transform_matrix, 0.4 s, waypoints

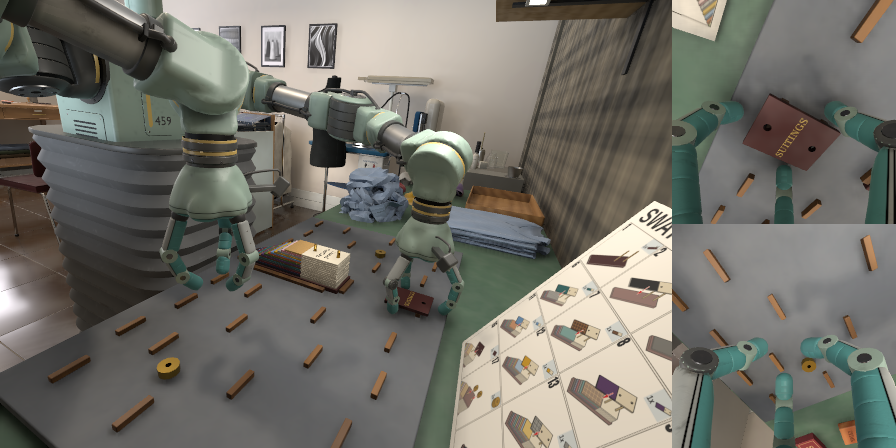R 403 -208 112, 0 0 -100, 50 -87 0, 36, tips 0 -26 146, 23 13 146, -22 13 146. L 630 21 32, 0 0 -100, -50 -87 0, 84, tips 0 50 147, 43 -25 146, -43 -25 147. Base. Camera 693 -482 330, -39 86 -34, 90 44 8
right matrix: 0.867 0.499 0.000 0.403 0.499 -0.867 0.002 -0.208 0.001 -0.002 -1.000 0.112; gripper: 0.036; thumb: 0.000 -0.026 0.146; index: 0.023 0.013 0.146; middle: -0.022 0.013 0.146
left matrix: 0.866 -0.499 0.001 0.630 -0.499 -0.866 0.004 0.021 -0.001 -0.004 -1.000 0.032; gripper: 0.084; thumb: 0.000 0.050 0.147; index: 0.043 -0.025 0.146; middle: -0.043 -0.025 0.147
base: 0.000 0.000 0.000

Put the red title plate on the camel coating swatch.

right gripper: 0.037; thumb: 0.000 -0.026 0.147; index: 0.023 0.013 0.147; middle: -0.023 0.013 0.147
left matrix: 0.867 -0.499 0.001 0.630 -0.499 -0.867 0.004 0.021 -0.001 -0.004 -1.000 0.031; gripper: 0.061; thumb: 0.000 0.038 0.147; index: 0.033 -0.019 0.146; middle: -0.033 -0.019 0.147
